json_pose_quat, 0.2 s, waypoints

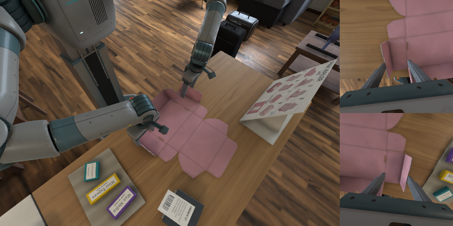R 530 -176 82, -13 2 -99, -1 -100 -2, 82. L 531 165 82, -13 -2 -99, 1 -100 2, 81. Base. Camera 785 -344 740, -31 43 -85, 79 61 2
{"right": {"position": [0.530, -0.176, 0.082], "rotation": [0.008, -0.998, 0.006, 0.064], "gripper": 0.082}, "left": {"position": [0.531, 0.165, 0.082], "rotation": [0.009, 0.998, 0.002, -0.064], "gripper": 0.081}, "base": [0.000, 0.000, 0.000]}

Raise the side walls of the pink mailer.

{"right": {"position": [0.532, -0.177, 0.043], "rotation": [0.024, -0.997, 0.001, 0.070], "gripper": 0.080}, "left": {"position": [0.533, 0.167, 0.043], "rotation": [0.023, 0.997, -0.003, -0.069], "gripper": 0.080}, "base": [-0.001, 0.000, 0.000]}
